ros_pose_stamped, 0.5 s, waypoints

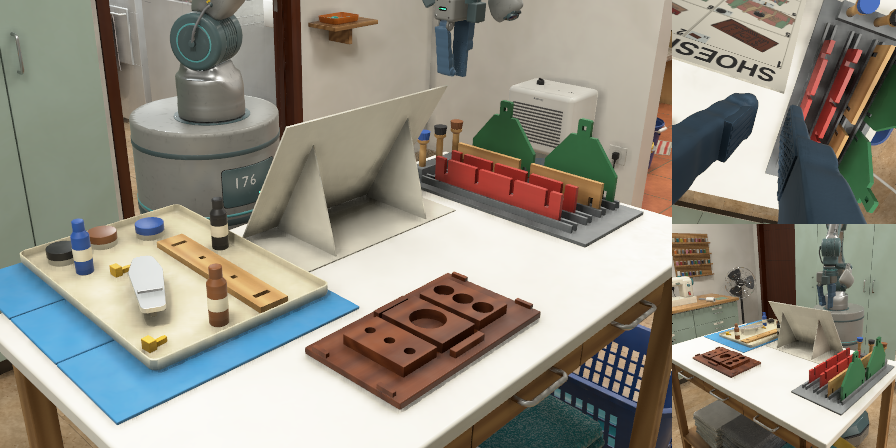R 524 258 1158, -2 -2 -100, 0 100 -2, 23. Base. Camera 1470 -979 1513, -66 63 -41, 69 72 -1
pose: {position: {x: 0.5242, y: 0.2581, z: 1.1577}, orientation: {x: -0.001, y: -1.000, z: 0.009, w: 0.008}}
gripper: {position: 0.0232}
base: {forward: 0.0000, left: 0.0000, turn_left: 0.000}

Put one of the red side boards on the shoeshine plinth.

pose: {position: {x: 0.5809, y: 0.3422, z: 1.1185}, orientation: {x: -0.005, y: -1.000, z: 0.003, w: 0.002}}
base: {forward: 0.0000, left: -0.0002, turn_left: 0.000}
